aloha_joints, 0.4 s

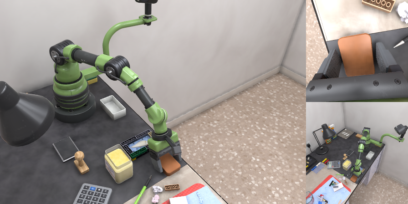R joints -19 78 56 -24 31 25, 463 139 20, 37 0 -93, 0 -100 0, 73. Camera 933 -290 807, -62 47 -63, 59 81 2
[-0.337, 1.359, 0.973, -0.414, 0.534, 0.432, 0.78]

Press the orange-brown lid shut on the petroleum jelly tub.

[-0.337, 1.362, 0.972, -0.412, 0.532, 0.431, 0.54]
